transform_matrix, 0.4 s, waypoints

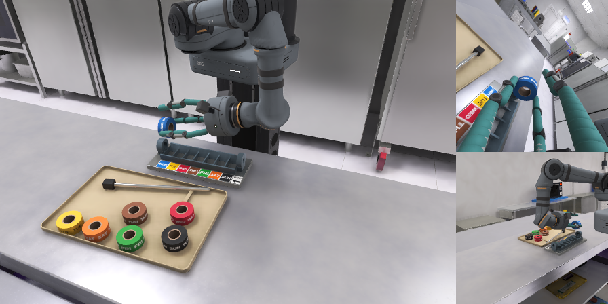R 396 34 133, 20 -95 -24, 6 -23 97, 65. Base. Camera 991 625 592, -68 -46 -57, -54 84 -3
matrix: 0.978 0.059 0.199 0.396 0.208 -0.234 -0.950 0.034 -0.009 0.970 -0.241 0.133; gripper: 0.065
base: 0.000 0.000 0.000

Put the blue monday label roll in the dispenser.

matrix: 0.978 0.058 0.199 0.394 0.207 -0.235 -0.950 0.033 -0.009 0.970 -0.242 0.126; gripper: 0.061
